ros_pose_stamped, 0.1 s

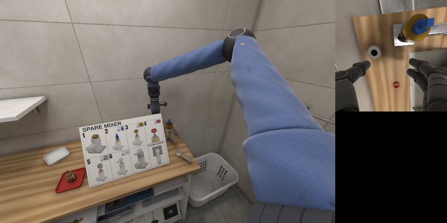R 823 -333 120, 0 0 -100, -95 32 0, 99, tips 0 -66 177, 15 56 178, -15 55 178. Base. Camera 136 -50 616, 77 -43 -48, -49 -87 0
pose: {position: {x: 0.8234, y: -0.3329, z: 0.1200}, orientation: {x: -0.582, y: 0.813, z: -0.003, w: 0.000}}
gripper: {position: 0.0988}
thumb: {thumb_x: 0.0000, thumb_y: -0.0660, thumb_z: 0.1767}
index: {index_x: 0.0152, index_y: 0.0561, index_z: 0.1782}
middle: {middle_x: -0.0152, middle_y: 0.0545, middle_z: 0.1780}
base: {forward: 0.0000, left: 0.0000, turn_left: 0.000}

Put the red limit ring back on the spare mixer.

pose: {position: {x: 0.8330, y: -0.3065, z: 0.1072}, orientation: {x: -0.741, y: 0.671, z: -0.006, w: 0.002}}
gripper: {position: 0.0804}
thumb: {thumb_x: 0.0000, thumb_y: -0.0570, thumb_z: 0.1767}
index: {index_x: 0.0152, index_y: 0.0441, index_z: 0.1752}
middle: {middle_x: -0.0152, middle_y: 0.0425, middle_z: 0.1720}
